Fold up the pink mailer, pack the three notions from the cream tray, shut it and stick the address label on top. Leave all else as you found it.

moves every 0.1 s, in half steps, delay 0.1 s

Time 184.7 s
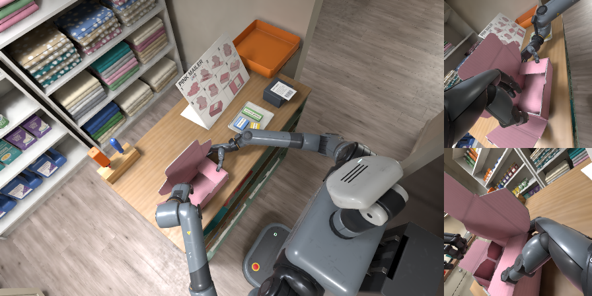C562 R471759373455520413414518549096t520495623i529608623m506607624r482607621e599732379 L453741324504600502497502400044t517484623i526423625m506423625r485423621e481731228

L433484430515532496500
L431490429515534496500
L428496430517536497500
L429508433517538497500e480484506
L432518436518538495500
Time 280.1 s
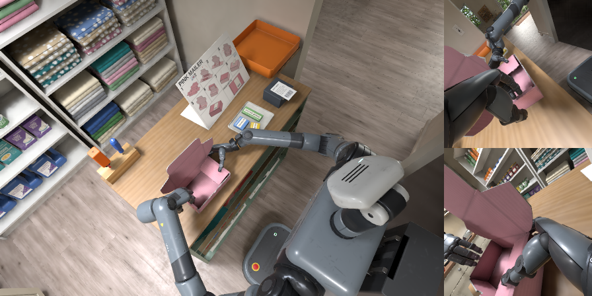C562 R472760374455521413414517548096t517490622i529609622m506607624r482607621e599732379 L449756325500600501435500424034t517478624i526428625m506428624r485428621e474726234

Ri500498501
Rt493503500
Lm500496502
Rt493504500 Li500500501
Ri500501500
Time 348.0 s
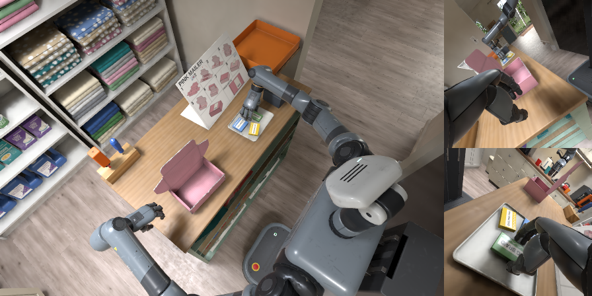C562 R525771450500600500441500419049t517514624i526579625m506579624r485579621e582705400 L423745307509599509433513427034t517479624i526428625m506428624r485428621e466716232

Rt500504500i500495500m500495500r500495500
R500500500t500504500i500495500m500495500r500495500
Rt500499500i500495500m500495500r500495500
R500498500t500502500i500499500m500501500r500495500
R500492500t500508499i500497500m500500499r500499500
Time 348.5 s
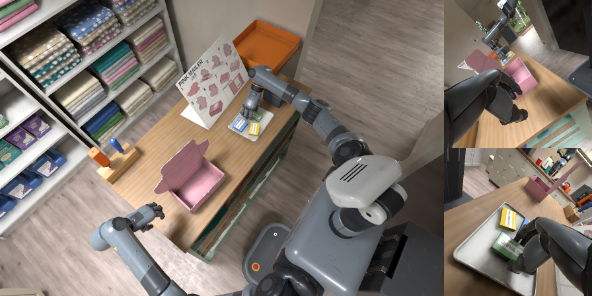C562 R525771451500600500441500419043t517514624i526574625m506573625r485573621e582705400 L423745307509599509433513427034t517479624i526428625m506428624r485428621e466716232

R500482500t501515498i500496499m500500499
R501468498t500516497i500494498m500497499r500499500
R501458498i499492498m500495499
R502452501
R500456500i499491499r500497499
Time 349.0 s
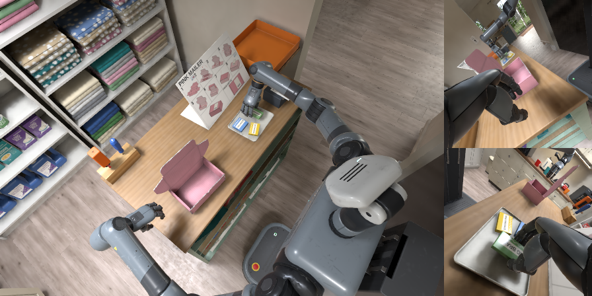C562 R525762451500600500441500419040t517517623i526574624m506574624r485574621e586703401 L423745307509599509433513427034t517479624i526428625m506428624r485428621e466716233

R500472500t501514498
Rm500496500
hold
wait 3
R498498499
hold
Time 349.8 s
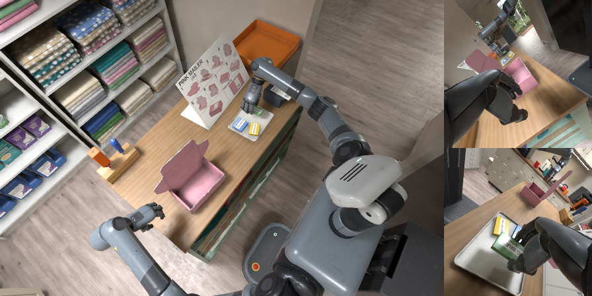C562 R525759451500600500441500419040t517517623i526574625m506574625r485573621e587702402 L423745307509599509433513427034t517479624i526428625m506428624r485428621e466716233

hold
hold
R497458497500504500500e519484506
R496422489500508500500
R492428474500520500500
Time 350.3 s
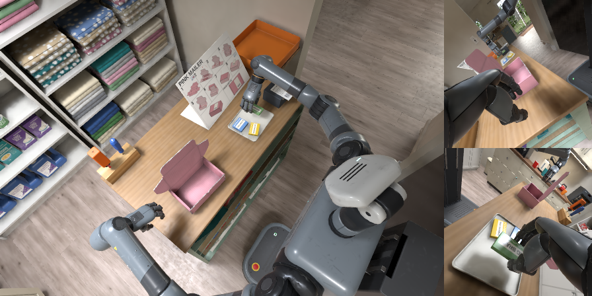C562 R524753450500600500440500420040t517517623i526574625m506574625r485573621e589701402 L422745307509599509433513427034t517479624i526428625m506428624r485428621e466716232

R486462459499530502500
R482484452499536502500
R482494452499536502500
R482498452497536501500
R482500452498536499500
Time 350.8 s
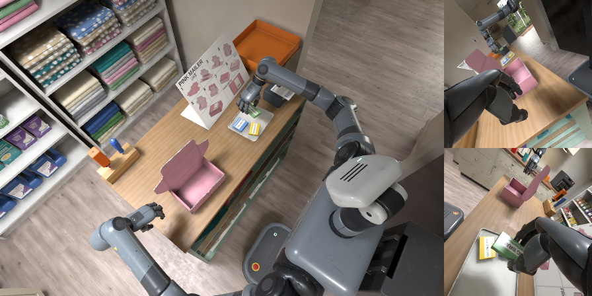C562 R520745438500600500417500444040t517517623i526573625m506574625r485573621e607703400 L423745307509599509433513427034t517479624i526428625m506428624r485428621e466716233

R480500452500536500500
R482500452499536502500
R483500451499536502500e541496488
R482500452500536500500
R482500452500536500500
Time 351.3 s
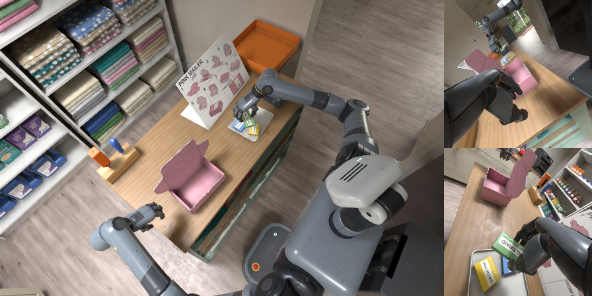C562 R515745427501600500404501471040t517517623i526573625m506574625r485573621e615703397 L423745307509599509433513427034t517479624i526428625m506428624r485428621e466716233

R480500452499536502500
R481498450499536502500
R483498451500536500500
R482500452500536500500
R480500452500536500500
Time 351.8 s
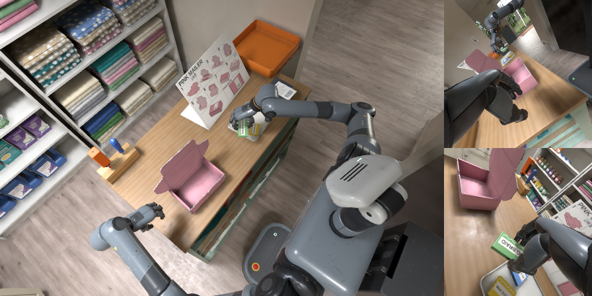C562 R510745414501600500400501505040t517517623i526573625m506574625r485573621e621704394 L423745307509599509433513427034t517479624i526428625m506428624r485428621e466716233

R480500452500536500500
R480498452500536500500
R480498452500536500500
R477498448502536501500
R471500443502536501500
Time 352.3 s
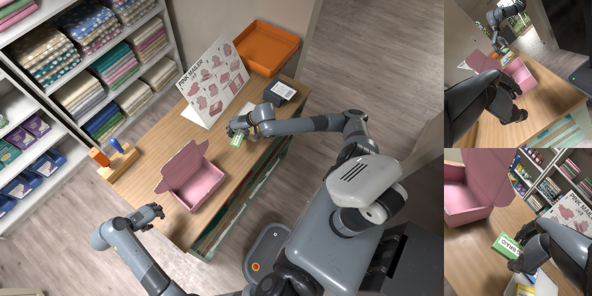C562 R504744401501600500408501538040t517517623i526573625m506574625r485573621e617712392 L423745307509599509433513427034t517479624i526428625m506428624r485428621e466716233

R463500437500536500500
R453500428500534500500t502514498m500495498r500498500
R443502422500530500500
R436504423500520500500
R431504425500512500500e401520482
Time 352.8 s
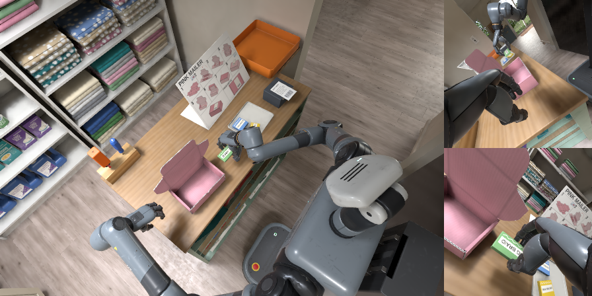C562 R492745383500600500424500565040t518517624i526573625m506573624r485573621e598723388 L423745307509599509433513427034t517479624i526428625m506428624r485428621e466716233

R427506428e403512481
R426508430e409508474
R426508431e414504468
R427506432e417500465
R436504438501500503500e430496466
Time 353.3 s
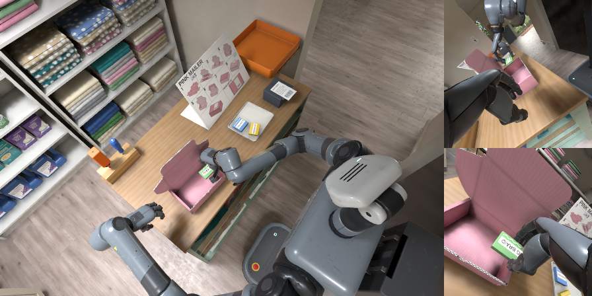C562 R472747364501600500426501567040t518517624i526573625m506573624r485573621e572727382 L422745307509599509433513427034t517479624i526428625m506428624r485428621e466716232

R450504451
R472502474
hold
R502500501
R502500501
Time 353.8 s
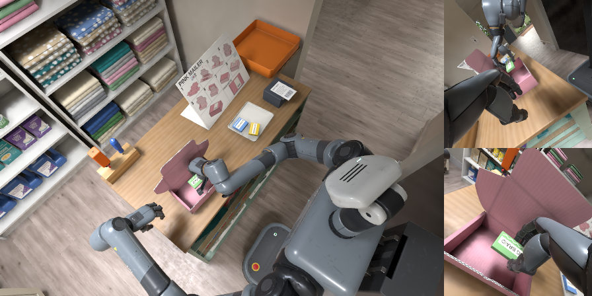C562 R462748355500600500426500568040t518517624i526573625m506573624r485573621e560726376 L422745307509599509433513427034t517479624i526428625m506428624r485428621e466716232

hold
hold
R501528507
R502554514500502500500
R504568511
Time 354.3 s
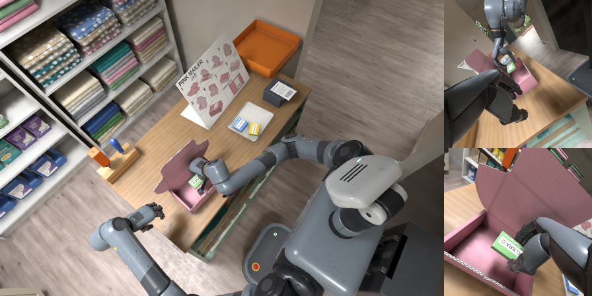C562 R463753357500600500427500568040t518517624i526573625m506573624r485573621e562727376 L423745307509599509433513427034t517479624i526428625m506428624r485428621e466716233

R503566503
R500564500
R500562500e511508496
R500548500t500514498i500493499m500496499e507504499
R502532501
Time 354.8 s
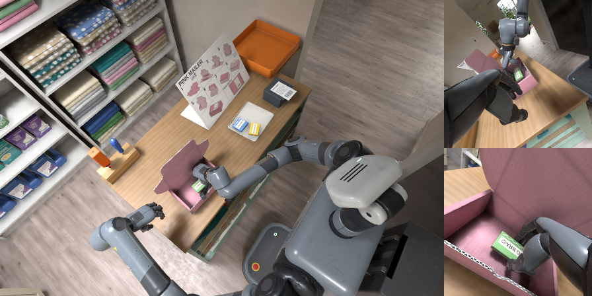C562 R463770357500600500427500568040t518517624i526574625m506573624r485573621e565730374 L422745307509599509433513427034t517479624i526428625m506428624r485428621e466716233

R503516499
hold
hold
R500498500t500507499i500496499m500498499r500499500
R500490500t501500500i500499500m500499500r500499500
R500460500t500499500i500501500m500501500r500501500
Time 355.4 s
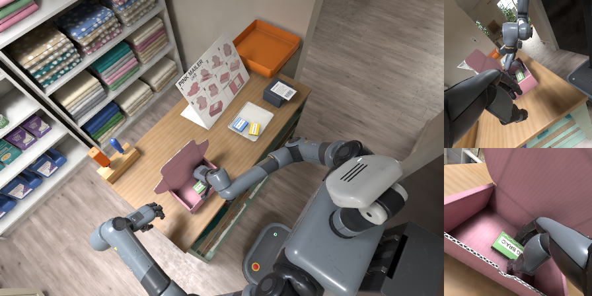C562 R463772357500600500427500568041t517517623i526574625m506574624r485573621e566731374 L423745307509599509433513427034t517479624i526428625m506428624r485428621e466716233

R499428502t500499500i500502500m500502500r500502500
R501406503t500499500i500503500m500503500r500503500
R507400508t500498500i500503500m500503500r500503500e483478519
R531420529t500495500i501506500m500506500r499507500e510482531
R556448551t500497500
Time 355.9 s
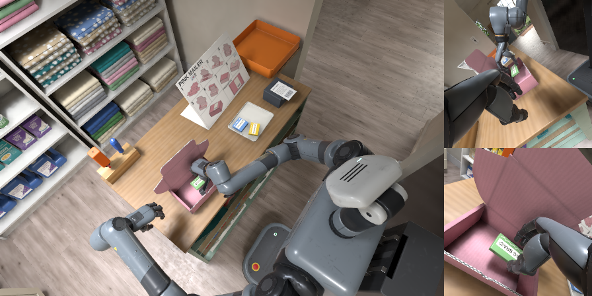C562 R464753358499600500427500568046t517514624i526577625m506577624r485576621e563728377 L423745307509599509433513427034t517479624i526428625m506428624r485428621e466716233

R573474566
R580486571
R580492571
R578494570499502497500
R575496573499510497500e587484522
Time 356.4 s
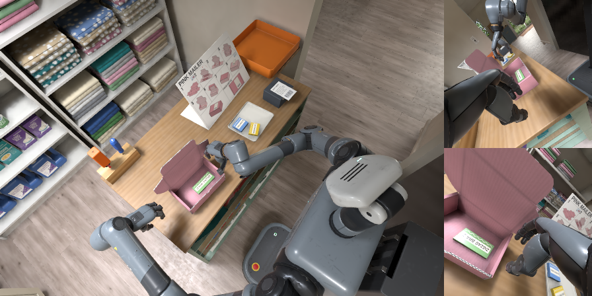C562 R485745376499600500427499568054t517511624i527582625m506582624r484582621e588726386 L423745307509599509433513427034t517479624i526428625m506428624r485428621e466716233

R571496576501518498500
R570498578501526498500
R565500575500532500500
R555502569500536500500
R545504560501538498500
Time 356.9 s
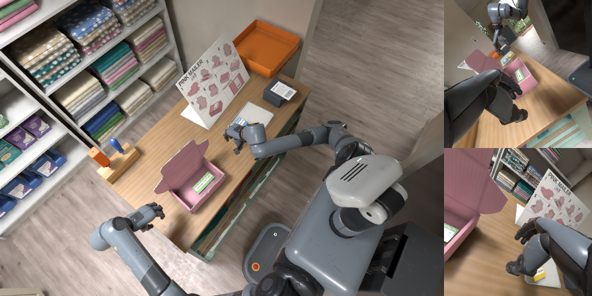C562 R502744394500600500440500580054t517511624i527582625m506582624r484582621e603723388 L423745307509599509433513427034t517479624i526428625m506428624r485428621e466716233

R537504554501538498500
R533504552501538498500e509498500
R532504550501538498500
R531504549502538501500
R531504547502538501500
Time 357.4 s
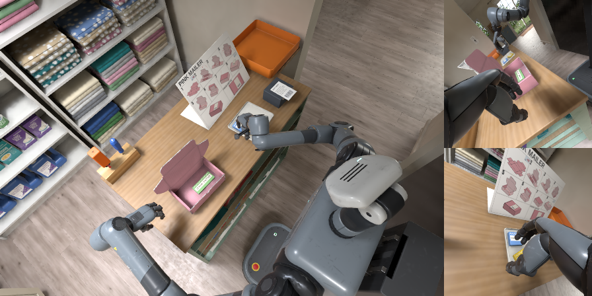C562 R513745409500600500472500596054t517511624i527582625m506582624r484582621e607723386 L423745307509599509433513427034t517479624i526428625m506428624r485428621e466716233

R531506547501538498500
R531510549501538498500
R531512549500538500500
R531522547500536500500e496504498
R529536544501534498500e499504497
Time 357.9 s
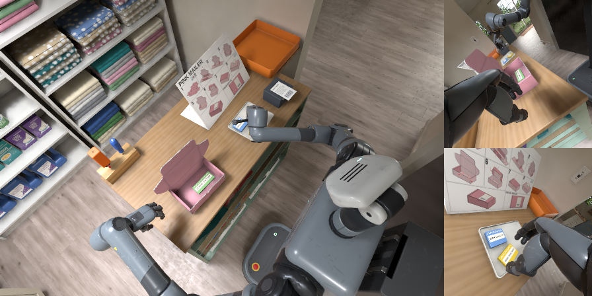C562 R522747422500600500507500600054t517511624i527582625m506582624r484582621e606725385 L422745307509599509433513427034t517479624i526428625m506428624r485428621e466716232

R518552528503522499500
R508560512502510501500
R503540503
R501514498
hold
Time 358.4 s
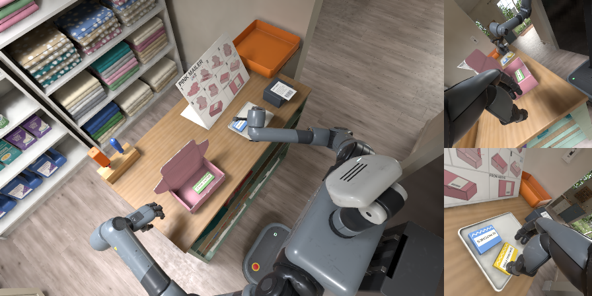C562 R526759429500600500525500597054t517511624i527582625m506582624r484582621e607728383 L423745307509599509433513427034t517479624i526428625m506428624r485428621e466716232

hold
R500510500t499498500i500502500m500502500r500502500
R503522499t499493500i501508500m500508500r499508500
R503526499t500487500i501513500m500513500r499513500
R503524499t500486500i501514500m500514500r499514500
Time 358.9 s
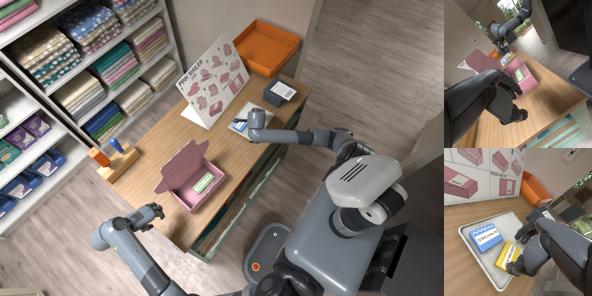C562 R526762428500600500525500597058t517509624i527584625m506584624r484584621e607728382 L423745307509599509433513427034t517479624i526428625m506428624r485428621e466716233

R502520501
R500516500m500505500
R500514500
R501514498
R501512498
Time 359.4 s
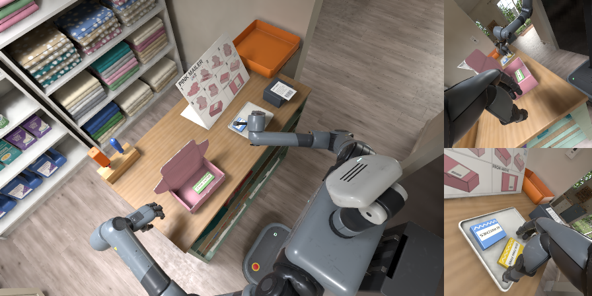C562 R527767428500600500525500597086t517495624i528598625m506598624r483598621e608729381 L423745307509599509433513427034t517479624i526428625m506428624r485428621e466716233

R500512500
R500512500
R500512500
R500510500
R500510500
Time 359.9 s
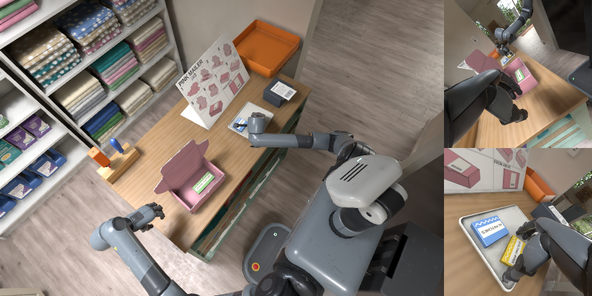C562 R527770428500600500525500597087t517495624i528598625m506598624r483598621e608730380 L423745307509599509433513427034t517479624i526428625m506428624r485428621e466716233

Re502496505
hold
hold
hold
Rt500505500i500496500m500494500r500496500
hold
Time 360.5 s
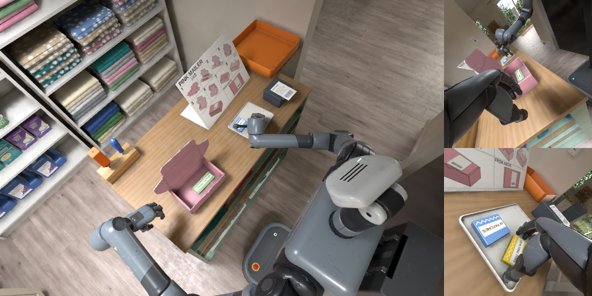C562 R526772428500600501525499597087t517495624i528598625m506598624r483598621e608729380 L423745307509599509433513427034t517479624i526428625m506428624r485428621e466716233

Ri500496500r500496500
Rt500504500i500496500m500494501r500496500
Rt500505500i500496500r500496500
Ri500496500m500495500r500496500
Rt500504500i500496500m500495500r500496500
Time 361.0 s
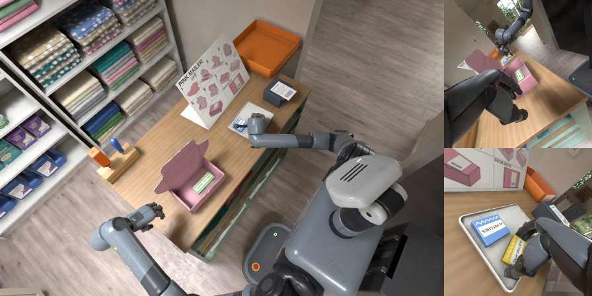C562 R527771428500600501525499597070t517504624i528590625m506590625r483591621e608729380 L423745307509599509433513427034t517479624i526428625m506428624r485428621e466716233

Rt500504500i500496500m500495500r500496500
Rt500499500i500496500m500499500r500496500
Rt500503500i500499500r500495500
Rt500508500i500497500m500498500
Rt501515500i500495500m500496500
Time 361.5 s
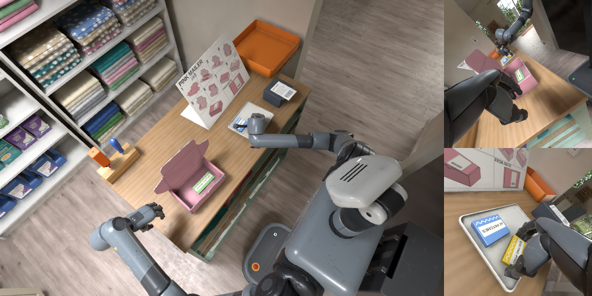C562 R527772428500600501525499597068t517504624i527588625m506589624r484585621e608729380 L423745307509599509433513427034t517479624i526428625m506428624r485428621e466716233

Ri500494500
Rt501514500i499492500m500494500r500498500
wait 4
R500498500
R500490500
R502476501
R500460500
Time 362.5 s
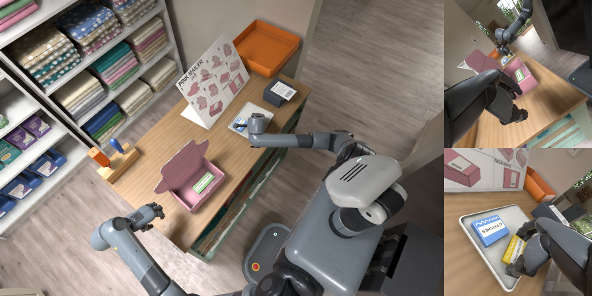C562 R527769428500600500525500597066t517506624i527588625m506589625r484583621e608729381 L423745307509599509433513427034t517479624i526428625m506428624r485428621e466716233

R500452500
R500450500
R500462500
R500480500
hold
